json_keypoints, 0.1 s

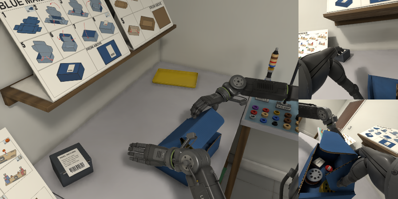R 496 -141 905, 13 50 -85, 33 79 52, 72, tips 12 -3 105, 17 83 105, 3 81 105, -11 76 102, -24 77 91. L 524 136 898, 57 -36 -74, -75 -60 -28, 81, tips 13 31 88, 18 -111 90, 3 -111 91, -10 -111 88, -25 -104 71. Base. Camera 116 594 1507, 57 -62 -54, -74 -67 0
{"right": {"points": [479.7, -201.1, 1007.3, 480.4, -177.1, 880.9, 511.0, -104.1, 928.8], "thumb": [11.6, -3.3, 104.7], "index": [17.0, 82.9, 105.0], "middle": [3.3, 80.8, 105.3], "ring": [-10.5, 75.9, 102.0], "little": [-23.6, 77.4, 90.8]}, "left": {"points": [456.6, 179.5, 986.7, 486.6, 105.6, 883.9, 562.2, 165.9, 911.9], "thumb": [13.2, 31.5, 88.5], "index": [17.6, -110.5, 89.7], "middle": [3.2, -110.8, 91.1], "ring": [-10.3, -110.7, 88.1], "little": [-25.5, -104.3, 70.9]}, "base": [0.0, 0.0, 0.000]}

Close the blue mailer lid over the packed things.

{"right": {"points": [479.5, -200.8, 1006.9, 480.5, -176.2, 881.0, 510.5, -104.6, 928.0], "thumb": [12.6, -2.1, 105.0], "index": [17.3, 80.1, 105.5], "middle": [3.3, 81.0, 105.3], "ring": [-10.6, 76.6, 102.1], "little": [-23.6, 77.6, 91.4]}, "left": {"points": [458.3, 157.3, 954.9, 489.7, 83.3, 852.6, 563.2, 146.8, 878.7], "thumb": [13.1, 31.6, 88.3], "index": [17.6, -110.4, 89.8], "middle": [3.2, -109.9, 91.7], "ring": [-10.3, -110.9, 88.0], "little": [-25.6, -104.6, 70.2]}, "base": [-0.1, 0.1, 0.000]}
